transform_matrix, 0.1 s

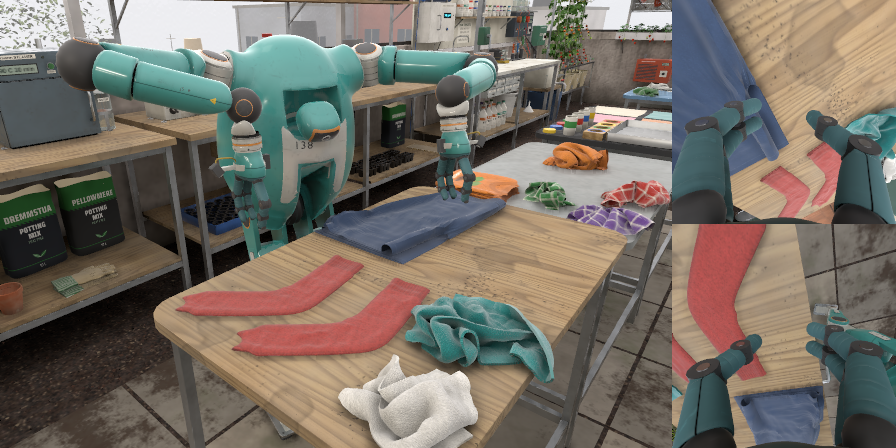R 322 -270 925, 6 -1 -100, -100 -6 -6, 49, tips 0 -34 146, 12 33 147, -12 33 147. L 481 174 934, 21 -3 -98, 95 -24 21, 49, tips 0 34 146, 12 -32 147, -12 -33 147. Base. Camera 1221 -637 1317, -77 50 -39, 54 84 -1
right matrix: 0.060 -0.996 0.061 0.322 -0.998 -0.060 -0.010 -0.270 0.014 -0.061 -0.998 0.925; gripper: 0.049; thumb: 0.000 -0.034 0.146; index: 0.012 0.033 0.147; middle: -0.012 0.033 0.147
left matrix: 0.243 0.948 0.206 0.481 0.970 -0.242 -0.031 0.174 0.020 0.208 -0.978 0.934; gripper: 0.049; thumb: 0.000 0.034 0.146; index: 0.012 -0.032 0.147; middle: -0.012 -0.033 0.147
base: 0.000 0.000 0.000

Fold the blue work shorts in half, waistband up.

right matrix: 0.059 -0.996 0.061 0.322 -0.998 -0.060 -0.010 -0.270 0.014 -0.061 -0.998 0.924; gripper: 0.050; index: 0.012 0.032 0.147
left matrix: 0.277 0.941 0.196 0.472 0.961 -0.275 -0.038 0.183 0.018 0.199 -0.980 0.934; gripper: 0.050; index: 0.012 -0.033 0.147
